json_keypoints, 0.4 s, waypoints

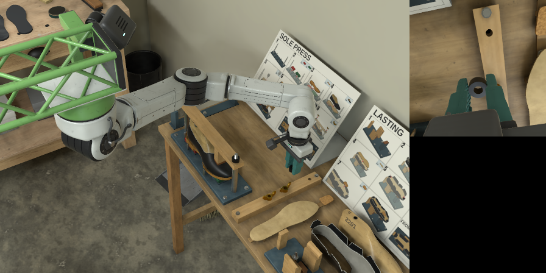R 904 -107 88, 1 0 -100, 0 -100 0, 23. Base. Camera 112 -933 1302, 36 62 -70, 87 -50 0
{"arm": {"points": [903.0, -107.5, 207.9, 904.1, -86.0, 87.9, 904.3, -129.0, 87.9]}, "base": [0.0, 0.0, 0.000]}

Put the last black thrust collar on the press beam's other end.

{"arm": {"points": [842.4, 21.0, 268.3, 842.8, 37.0, 148.3, 842.9, 5.2, 148.3]}}
